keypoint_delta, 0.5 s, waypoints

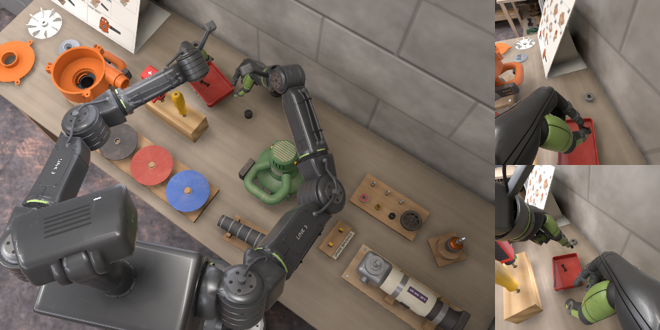R -91 1201 685, -56 81 -17, -15 10 98, 12, tips 15 28 124, 15 66 125, 7 44 74, -10 40 66, -22 39 60. L -179 1211 794, 41 85 33, 79 -15 -60, 0, tips 16 -36 124, 17 -57 126, 6 -45 63, -10 -43 56, -22 -42 51. Base. Camera 1363, -5 93 36, 100 5 0

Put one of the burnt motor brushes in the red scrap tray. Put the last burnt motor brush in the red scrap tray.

R585458420512497474475476466t500499500i500500500m500500500r500500499l500500499 L537595465457511521460499525t501485495i502515494m500501501r500500500l501501501 B500500500
